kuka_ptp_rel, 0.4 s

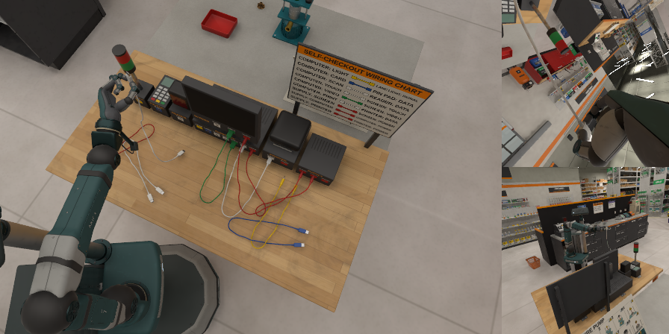R joints -82 -4 109 -26 -97, 177 585 1373, 70 68 23, -70 71 2, 5, tips 17 32 107, 18 59 108, 6 45 62. Torso joints 570. Base. Camera 473 39 2088, 2 35 -94, 100 -6 0

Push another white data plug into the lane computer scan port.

PTP_REL {A1 -0.18, A2 -0.78, A3 -11.74, A4 9.43, A5 -3.28}
GRIP(0.0)
SET_thumb({thumb_x 1.4, thumb_y 5.0, thumb_z -2.8})
SET_index({index_x 1.4, index_y -4.9, index_z -3.9})
